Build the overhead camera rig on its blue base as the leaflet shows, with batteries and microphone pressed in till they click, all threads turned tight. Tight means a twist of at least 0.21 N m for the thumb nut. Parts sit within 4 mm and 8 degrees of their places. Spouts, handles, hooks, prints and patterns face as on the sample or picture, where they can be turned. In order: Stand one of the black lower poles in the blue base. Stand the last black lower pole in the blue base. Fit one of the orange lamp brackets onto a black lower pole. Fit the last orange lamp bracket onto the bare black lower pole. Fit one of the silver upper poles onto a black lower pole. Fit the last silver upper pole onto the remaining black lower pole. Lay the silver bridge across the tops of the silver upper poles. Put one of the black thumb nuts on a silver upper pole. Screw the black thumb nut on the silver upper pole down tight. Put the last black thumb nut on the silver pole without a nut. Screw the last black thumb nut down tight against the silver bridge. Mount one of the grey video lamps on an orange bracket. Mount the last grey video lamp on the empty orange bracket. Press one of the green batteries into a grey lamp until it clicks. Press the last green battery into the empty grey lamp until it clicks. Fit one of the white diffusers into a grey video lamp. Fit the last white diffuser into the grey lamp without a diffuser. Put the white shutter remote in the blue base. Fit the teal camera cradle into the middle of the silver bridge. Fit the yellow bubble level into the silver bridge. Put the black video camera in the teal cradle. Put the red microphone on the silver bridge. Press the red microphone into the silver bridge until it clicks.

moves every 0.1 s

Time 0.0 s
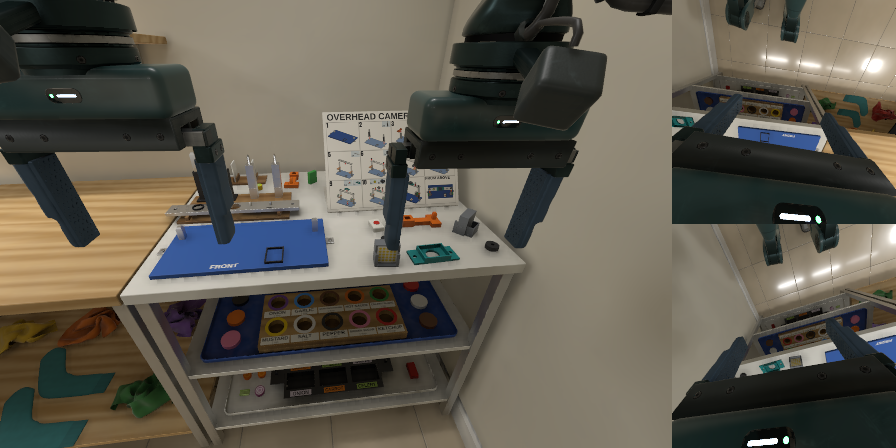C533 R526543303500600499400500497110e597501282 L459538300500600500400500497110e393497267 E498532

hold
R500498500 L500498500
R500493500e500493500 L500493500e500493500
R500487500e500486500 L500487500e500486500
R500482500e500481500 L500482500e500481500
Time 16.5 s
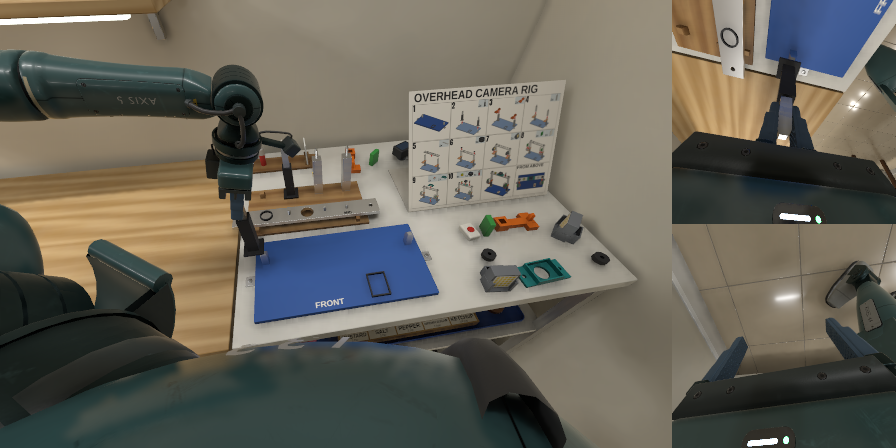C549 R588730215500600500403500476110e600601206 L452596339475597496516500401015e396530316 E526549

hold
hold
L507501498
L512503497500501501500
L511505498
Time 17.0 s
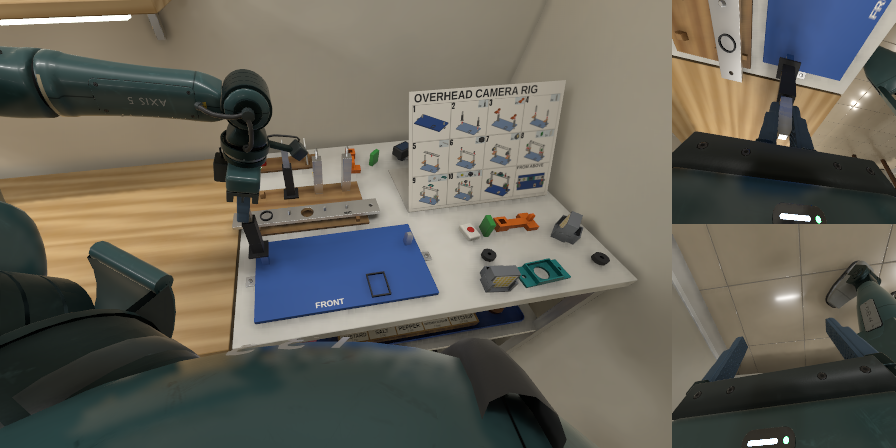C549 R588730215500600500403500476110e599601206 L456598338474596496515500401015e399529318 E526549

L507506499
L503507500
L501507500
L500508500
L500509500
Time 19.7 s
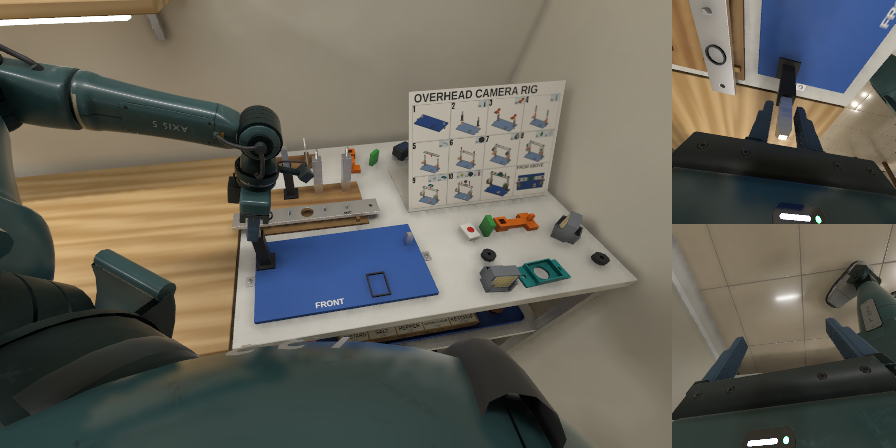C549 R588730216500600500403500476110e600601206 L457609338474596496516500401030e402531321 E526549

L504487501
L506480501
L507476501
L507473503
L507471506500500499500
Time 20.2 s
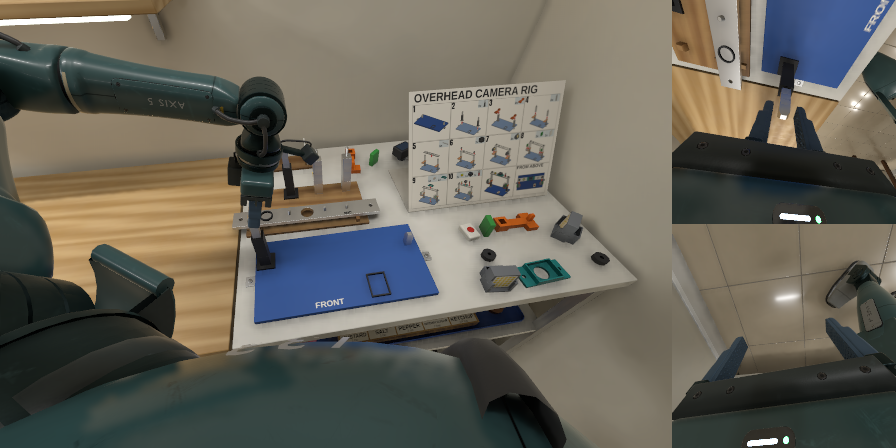C549 R588730216500600500403500476110e600601206 L460598339474596496516500401030e403528321 E526549

L506475520501500497500
L504482539501500495508e506491502
L504490552500500494500e510494506
L504496559501500493500e515499510
L505499562501500492500e519500512
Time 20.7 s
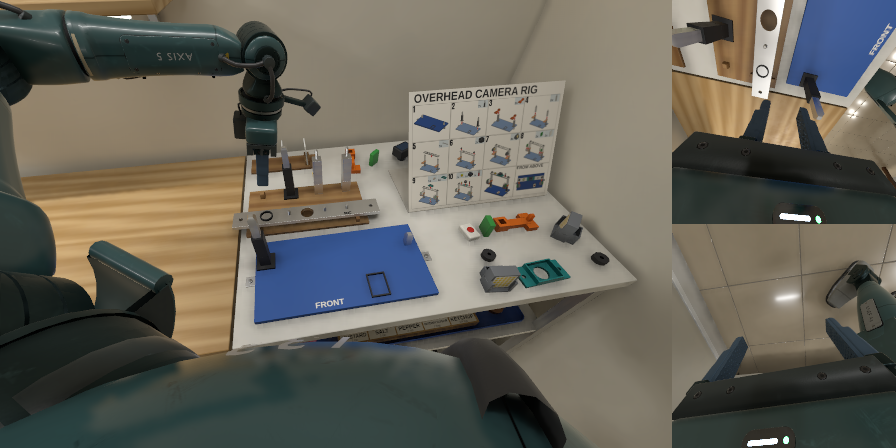C549 R588730216500600500403500476110e599601206 L463590357482598497516500401038e408525324 E526549

L506499562502500491500
L506496561502501492500
L505491560502501493500
L505496551502500494500
L504510537501500495500
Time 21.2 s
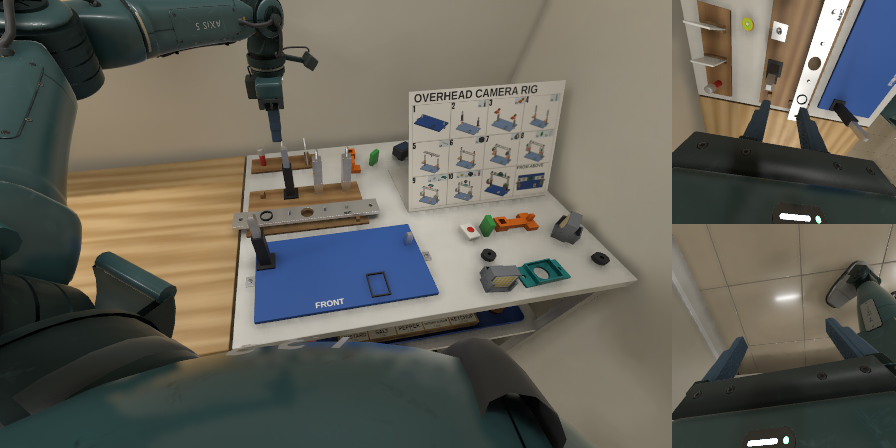C549 R588730216500600500403500476110e600601206 L466586390496600499515499401038e423526332 E526549

L502519522501500497500
L501521508
L500515501
L500507500
hold
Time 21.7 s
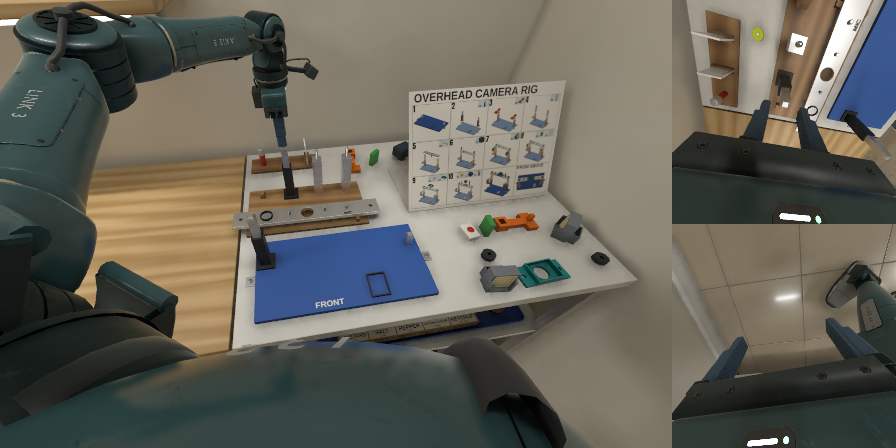C549 R588730216500600500403500476110e600601206 L467594398500600500515500401038e428531334 E526549

hold
hold
L500508499
L500517498501501501500
L500523498
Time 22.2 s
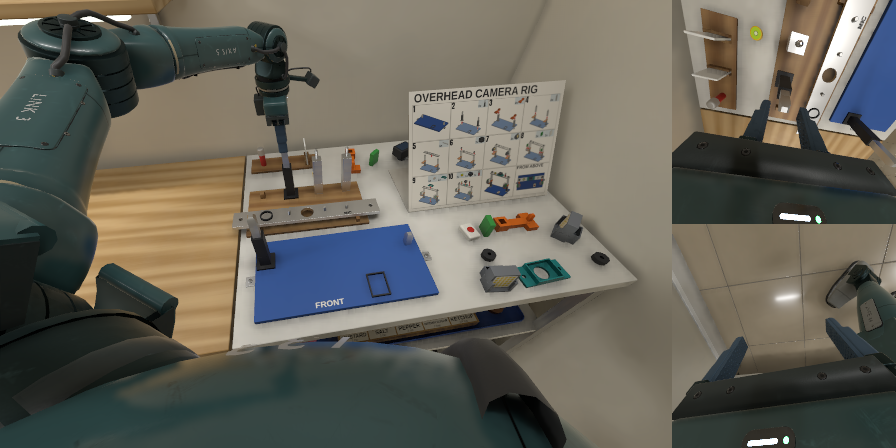C549 R588730216500600500403500476110e600601206 L467599397499600501514501401038e427532334 E526549

L500525499
L500523500
L500520501
L500514501
L500510500
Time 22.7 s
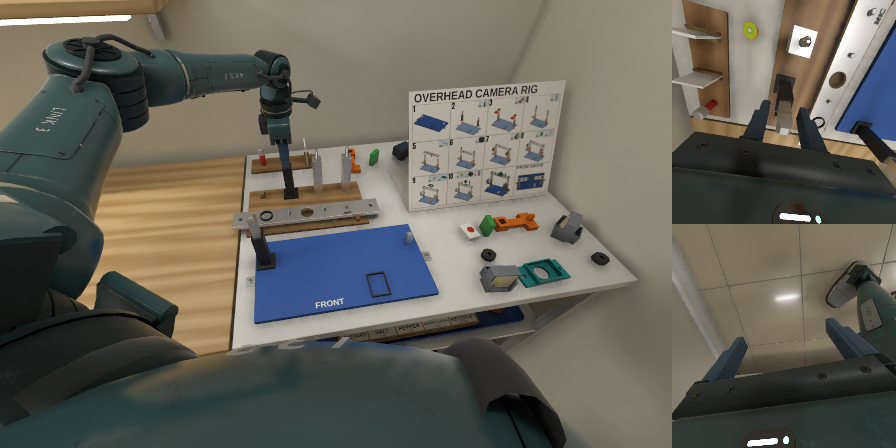C549 R588730216500600500403500476110e600601206 L467610397499600501514501401038e428537334 E526549

hold
hold
L500500500500500500462
hold
hold
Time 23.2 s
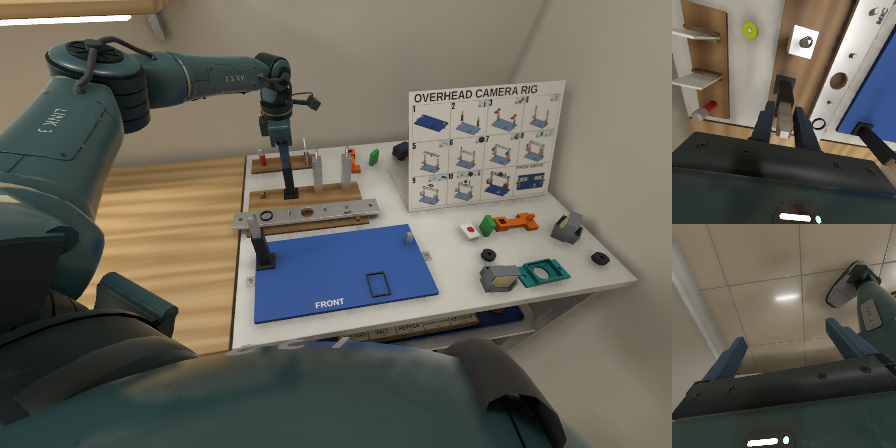C549 R588730216500600500403500476110e600601206 L467611398499600501514501401022e428538335 E526549

hold
hold
hold
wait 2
L500490500
L500480500
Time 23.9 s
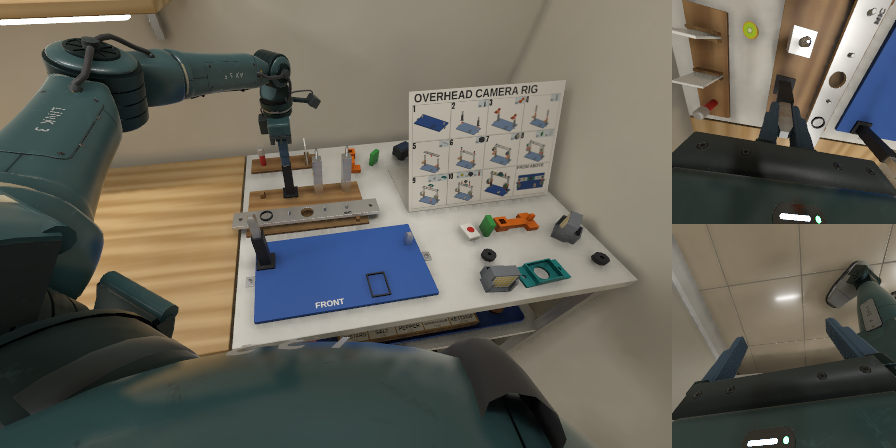C549 R588730215500600500403500476110e600601206 L467608397499600501514501401015e428537334 E526549

L503473499
L508470495e499482498
L522473487
L538479478
L548488472
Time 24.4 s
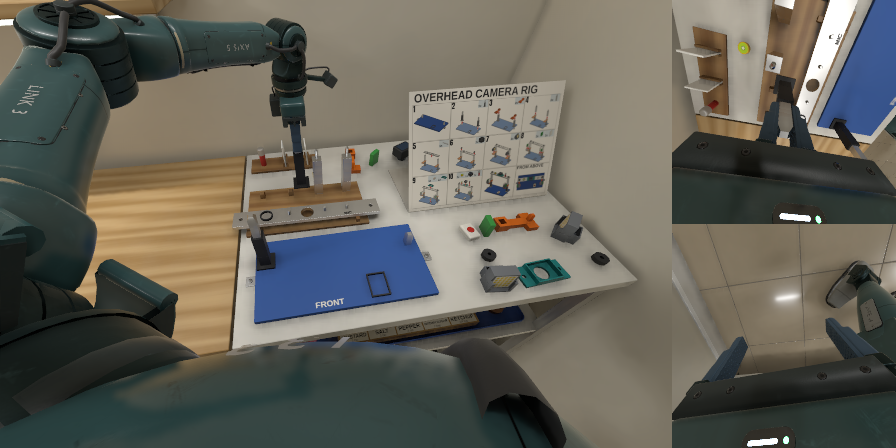C549 R588730216500600500403500476110e600601206 L479595390499600501514501401015e429529334 E526549

L551494470
L552498469
L553499469
L553499469499499499500
L553499469e533494502
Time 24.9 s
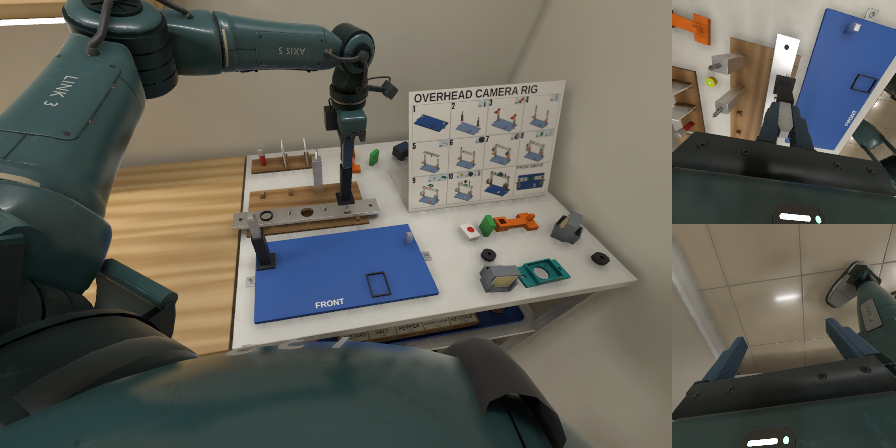C549 R588730216500600500403500476110e599601206 L508594373500600500515500401015e441527336 E526549

L553499469
L553498469
L552494470500499500500
L550491471
L542495475
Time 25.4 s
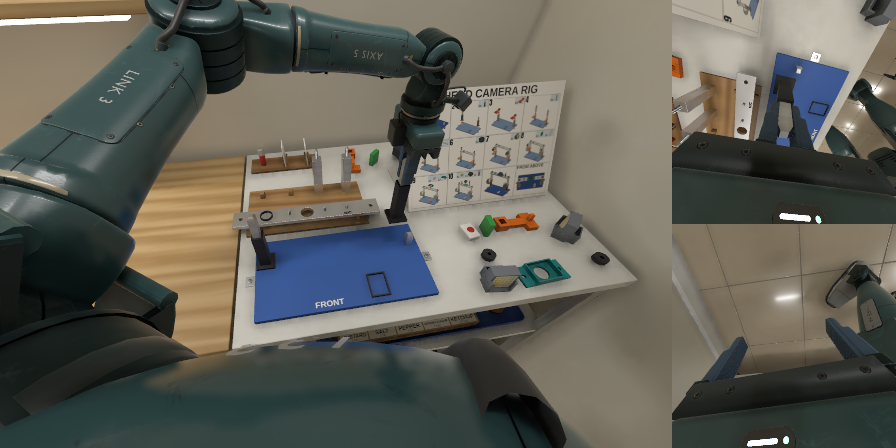C549 R588730216500600500403500476110e599601206 L536592356500600500516500401015e463525335 E526549

L532504481
L518512490
L506515498
L500510500
L499503500
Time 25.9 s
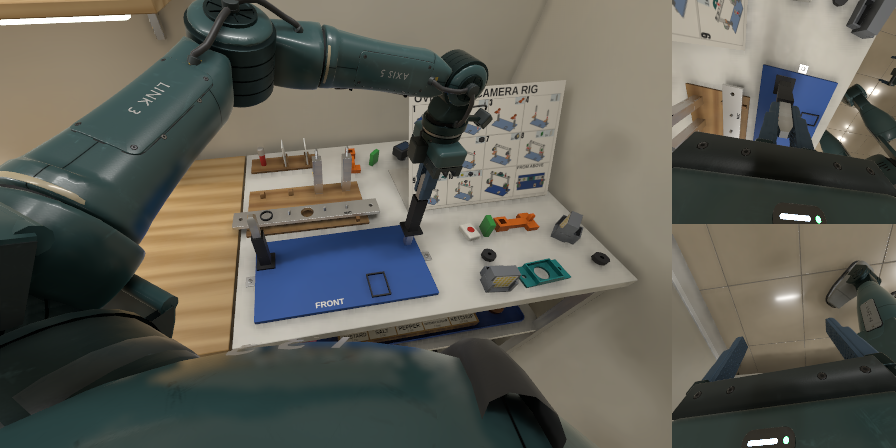C549 R588730215500600500403500476110e600601206 L543598352500600500516500401015e471528333 E526549

hold
hold
hold
L500503498501500500500
L500507497
L500509498
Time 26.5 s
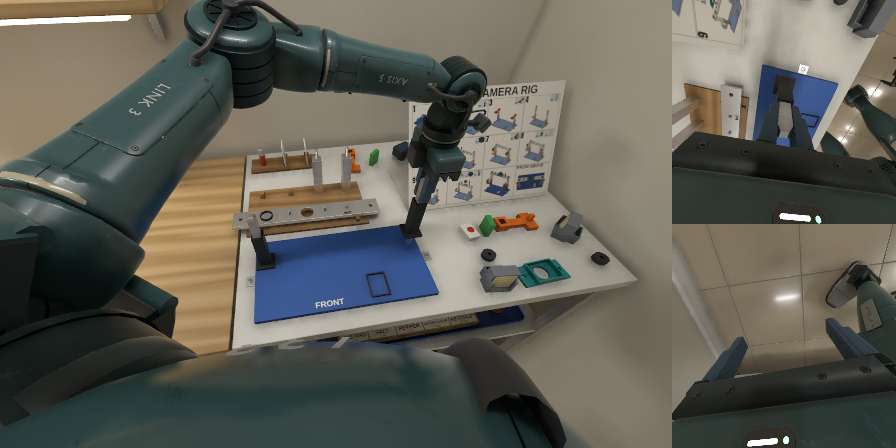C549 R588730216500600500403500476110e600601206 L542599352500600501516501401015e470529333 E526549

L500508499
L500508499
L500509500
L500511500
L500512500
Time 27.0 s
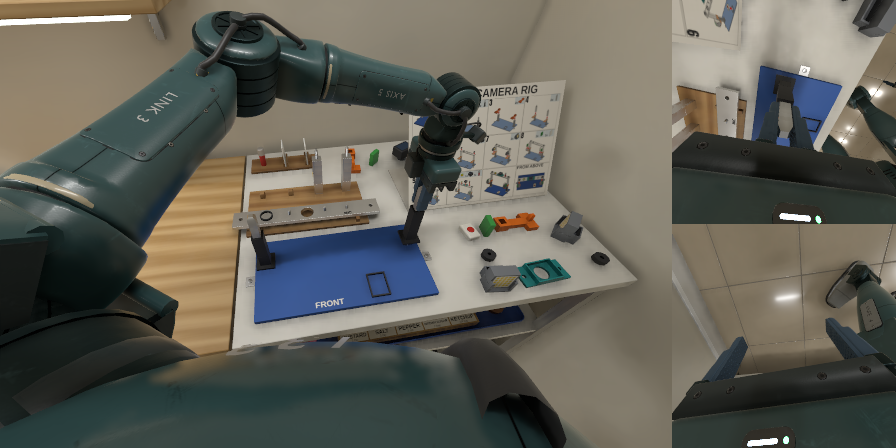C549 R588730215500600500403500476110e599601206 L542605352500600501516501401015e471531334 E526549

L500512500
L500511500
L500508500
L500505500
L500503500
